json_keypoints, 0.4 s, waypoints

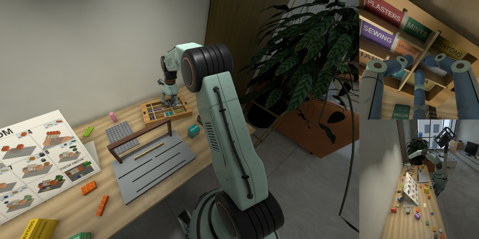R 564 -125 996, -2 4 -100, -26 -96 -3, 22, tips 0 -19 147, 16 11 145, -15 10 145. Base. Head -34 49. Camera 37 166 1529, 55 -37 -75, -56 -83 0
{"arm": {"points": [566.1, -129.7, 1116.2, 569.7, -104.8, 997.0, 558.8, -145.0, 995.6], "thumb": [0.0, -19.3, 146.5], "index": [16.3, 10.6, 145.2], "middle": [-15.0, 9.7, 144.8]}, "base": [0.0, 0.0, 0.000], "head": [-0.596, 0.850]}

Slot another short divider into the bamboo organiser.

{"arm": {"points": [557.7, -125.8, 1171.0, 561.7, -99.2, 1051.9, 550.3, -142.8, 1050.3], "thumb": [0.0, -19.1, 146.5], "index": [19.2, 10.4, 147.0], "middle": [-17.0, 9.3, 146.8]}}
